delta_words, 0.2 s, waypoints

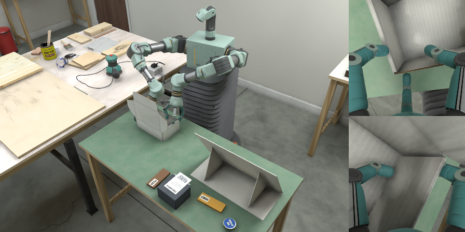R -270 1222 1508, -50 80 -33, -76 -22 61, 49, tips 0 -32 135, 31 17 136, -25 17 135. L -59 1163 1445, -17 93 -32, -86 2 51, 67, tips 0 42 144, 36 -22 143, -36 -21 144. Base. Camera 1236, -3 62 79, 100 4 0

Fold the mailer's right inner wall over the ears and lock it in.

R right 8 up 11 away 8 tipnear 2 cw 2 tipright 4 open 24t500487510i506505509m482507513 L right 2 down 18 away 2 tipaway 3 tipright 1 close 15t500501500i486506500m500500500 B500500500
